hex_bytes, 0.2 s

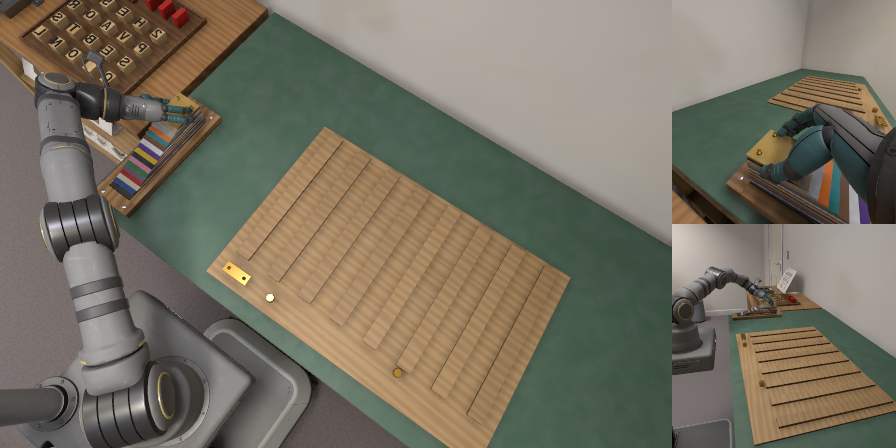R -307 770 540, 40 73 56, 87 -11 -48, 49, tips 12 7 104, 18 65 106, 3 73 106. Base. Camera 1702, 4 94 34, 100 -4 0

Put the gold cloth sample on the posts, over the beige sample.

7F480680E80080080093D800800800800800800800800800800800800
